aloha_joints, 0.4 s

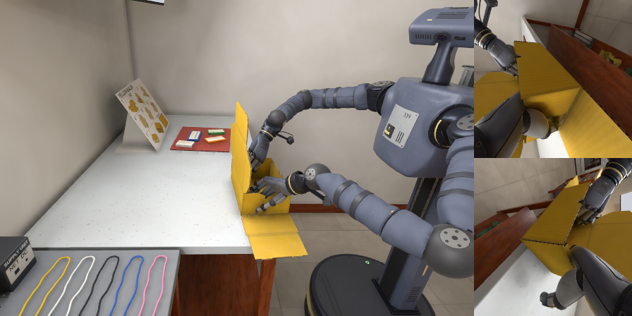R joints 72 45 -84 105 58 -48 -35, 593 -127 841, 61 -20 -77, 7 98 -20, 61, tips 15 10 124, 22 85 125, 4 86 125, -12 86 121, -27 87 109. L joints 53 47 -69 113 38 -46 -29, 568 118 824, 69 15 -71, -14 99 8, 22, tips 13 -40 124, 20 -102 125, 8 -51 122, -12 -65 121, -28 -75 109. Torso joints 615. Base. Camera 685 813 1326, -5 -90 -43, -100 4 4
[0.918, 0.818, -1.202, 1.967, 0.671, -0.806, -0.503, 0.23, 0.013, -0.040, 0.124, 0.020, -0.102, 0.125, 0.008, -0.051, 0.122, -0.012, -0.065, 0.121, -0.028, -0.075, 0.109, 1.259, 0.785, -1.462, 1.825, 1.004, -0.832, -0.618, 0.63, 0.015, 0.010, 0.124, 0.022, 0.085, 0.125, 0.004, 0.086, 0.125, -0.012, 0.086, 0.121, -0.027, 0.087, 0.109, 0.615, 0.000, 0.000, 0.000]

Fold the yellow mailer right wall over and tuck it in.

[0.885, 0.817, -1.209, 1.953, 0.618, -0.774, -0.497, 0.08, 0.017, -0.057, 0.117, 0.017, -0.101, 0.126, 0.005, -0.041, 0.116, -0.012, -0.065, 0.121, -0.028, -0.076, 0.109, 1.220, 0.786, -1.463, 1.851, 0.825, -0.832, -0.526, 0.48, 0.015, 0.010, 0.124, 0.021, 0.080, 0.125, 0.004, 0.082, 0.125, -0.013, 0.084, 0.122, -0.027, 0.087, 0.109, 0.615, 0.000, 0.000, 0.000]
